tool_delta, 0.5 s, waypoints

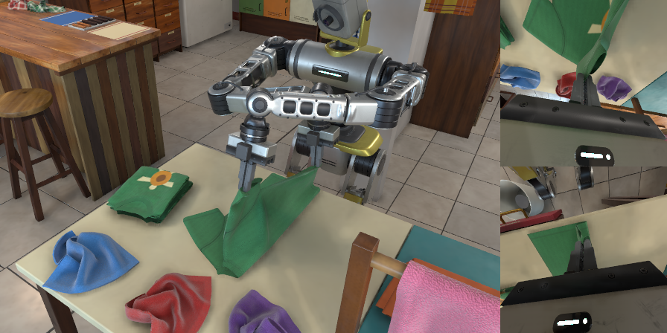R 201 702 1061, 3 100 -2, 84 -4 -54, 4. L -10 627 841, -16 95 -25, 84 0 -54, 3. Base. Camera 1659, 0 56 83, 100 -1 0

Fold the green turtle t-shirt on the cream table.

R501511431491501500502 L482527433500491500502 B500500500
